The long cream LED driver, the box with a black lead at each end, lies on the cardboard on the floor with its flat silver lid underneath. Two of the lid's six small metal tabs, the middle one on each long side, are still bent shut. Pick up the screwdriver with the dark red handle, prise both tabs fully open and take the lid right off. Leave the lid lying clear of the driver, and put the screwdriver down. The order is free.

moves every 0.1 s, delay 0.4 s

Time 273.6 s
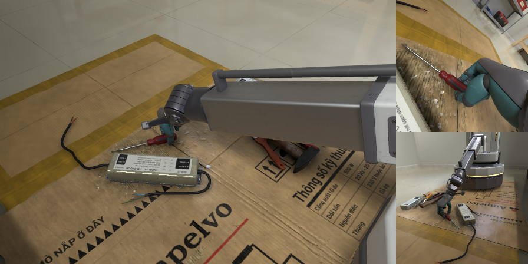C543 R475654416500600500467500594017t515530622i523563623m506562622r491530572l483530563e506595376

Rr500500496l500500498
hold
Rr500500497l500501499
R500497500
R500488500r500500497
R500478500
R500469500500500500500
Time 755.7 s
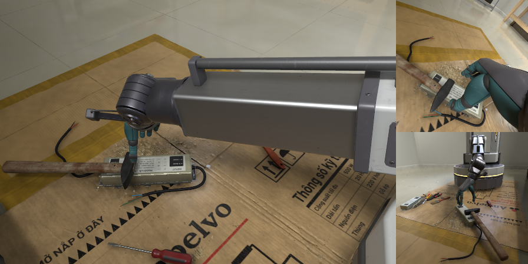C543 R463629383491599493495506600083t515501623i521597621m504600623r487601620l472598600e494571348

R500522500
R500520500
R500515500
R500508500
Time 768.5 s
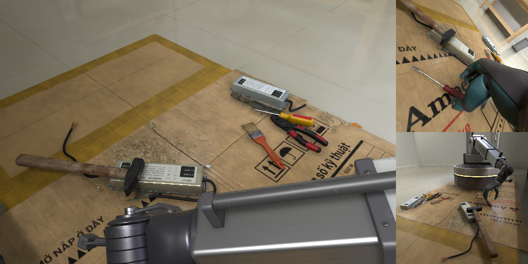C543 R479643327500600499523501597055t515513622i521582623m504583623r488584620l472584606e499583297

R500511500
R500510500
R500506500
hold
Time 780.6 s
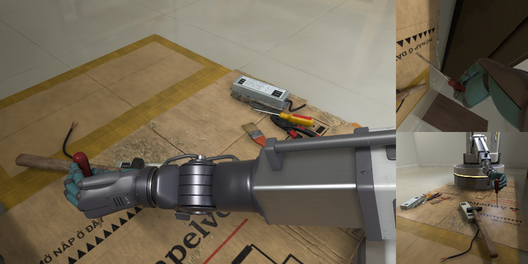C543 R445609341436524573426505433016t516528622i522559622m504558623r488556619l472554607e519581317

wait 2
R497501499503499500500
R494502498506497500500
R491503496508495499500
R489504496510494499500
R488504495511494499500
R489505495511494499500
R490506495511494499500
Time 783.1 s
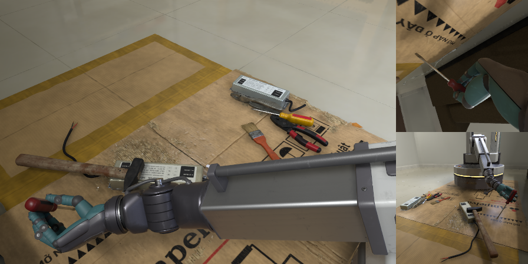C543 R425621333412484544456559433016t516527622i522558622m509558623r488556619l472554607e502598321

R500509500
R500509500
R500508500
R500504500
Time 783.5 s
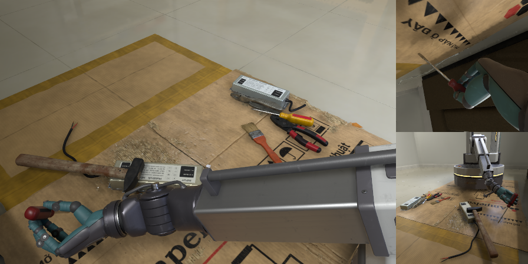C543 R424626333410483540458563434015t515528622i521558622m502557623r488555618l472554607e501602322

R500501500
hold
hold
hold
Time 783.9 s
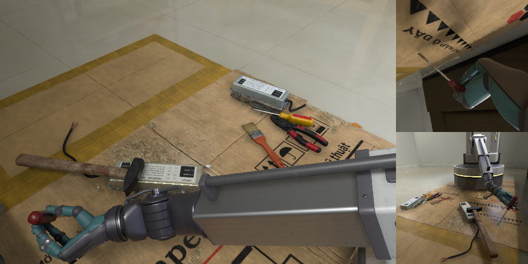C543 R424629333410483540458563434015t515528622i521558622m502557623r488555618l472554607e501605322

hold
Rr501495498
hold
hold
R500501500
R500502500
R500502500
R500502500
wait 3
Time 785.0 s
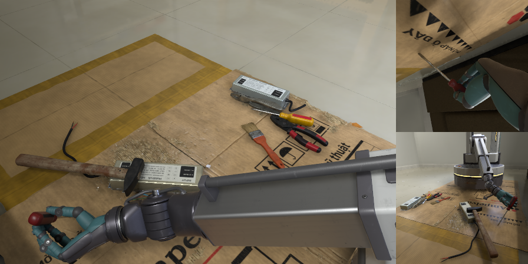C543 R424630333410483540458563434015t515528622i521558622m502557623r488555618l472554607e501605322

Rt499504498i500502500m503501500r499497500l502498499
Rt499490500i500504501r499496500
Rr499494499l502498499
Rt499491500i500501500m503498500r500493498l502498499
Ri500498500m500499500r501495497
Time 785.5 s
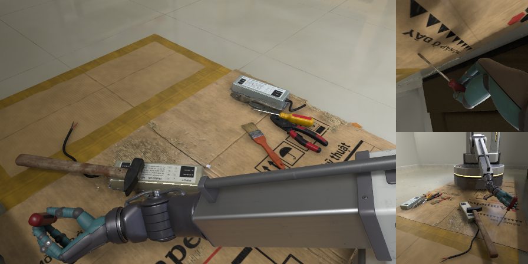C543 R424630333410483540458563434016t515527622i521558622m502557623r488555619l472554607e501606322

Rt500502500r502500498
Rt500505500m498500500r501503500
Rt500506500r500505502
hold
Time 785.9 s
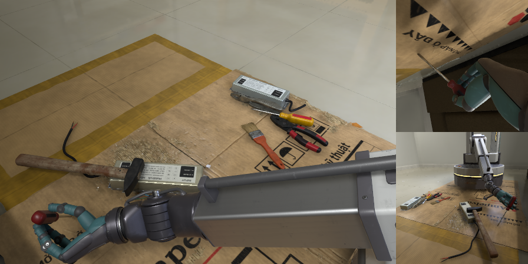C543 R424630333410483540458563434027t514518622i521561622m506558623r487550618l475551606e501606322

hold
hold
hold
Ri500501500
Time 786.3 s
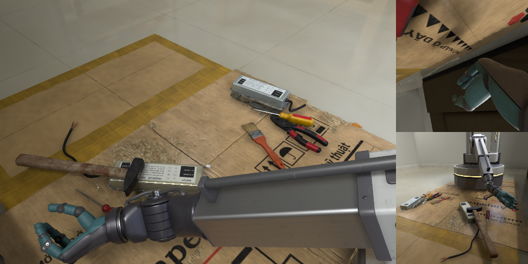C543 R424630333410483540458563434022t514522622i521560622m504558623r488552618l476551605e501606322

hold
hold
hold
hold
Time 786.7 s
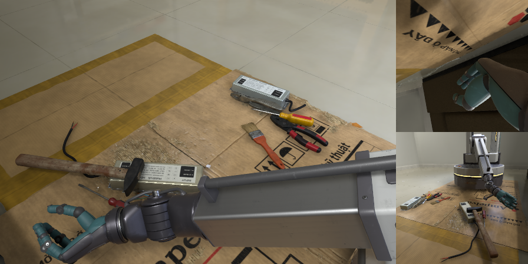C543 R424630333410483540458563434021t514523622i521560622m504558623r488553618l476551605e501606322

Rt500501500i500502500m500502500r500503500l499504501
Rt501503500i500503501m500505500r500507501l499507501
Rt501502500i500504501m500507500r500511501l498512502
Rt501498500i500506500m500508500r500508500l498516502
Rt500493500i500508501m500510500r500510500
Rt500490500i500510500m500511500r500512500l499513500
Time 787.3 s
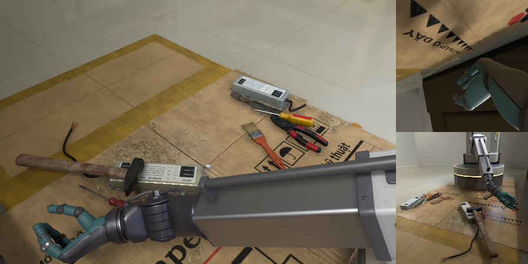C543 R424630333410483540458563434022t514523622i521561622m504558623r488555619l475553606e501606322

Rt500489500i500509500m500512500l499512499
Ri500511500m500510500r500513500l500510499
Rt500491500i500510499m500511500r500512500l500510498
Rt500489500i500513499m500512500r500513500l500511497
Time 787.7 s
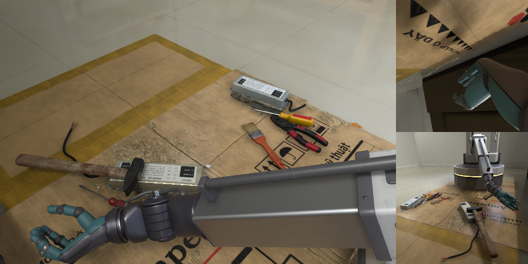C543 R424630333410483540458563434033t515521622i521569624m504569623r488567619l473569608e501606322

R500500501500501501500t500499500i500506499m500502500r500503500l500504499
R499498501499502501500t500505500i500499500
R498496501497505502500t501513499i500494500m500495499
R497492501493509503500t500501500i500498500m500499500r500499500l499500500
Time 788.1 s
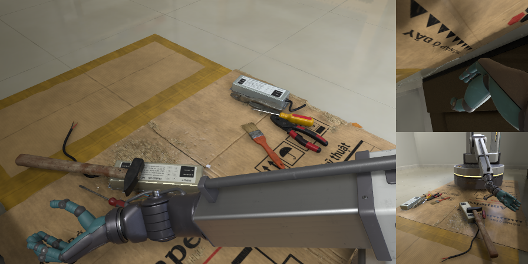C543 R424630333410483540458563434058t515510622i521581623m504583623r488582619l473582606e501606322

R497489501490512503500t500501500m500499500r500499500l500499500
R497487501489512503500t501514498i500492500m500495500
R498488502488512503500t500499500i500499500m500499500l500502500
R498489502486512504500t500497500i500501500m500501500l500501500
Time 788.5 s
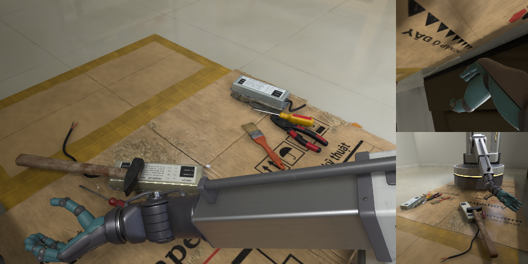C543 R424629333413482545454560435054t515514622i521582623m504583623r488584619l473585606e500605320

R498489501486511504500l500499500
R499490501485511503500l500499500
R500491501485510503500
R500492501484509503500
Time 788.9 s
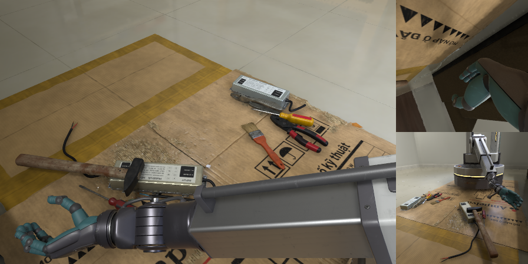C543 R423624334423487562440547435047t516518622i521579623m504580623r488583619l472585605e498602314

R500493502484509504500
R500493502484509504500
R500494502484509504500
R501495501484508504500
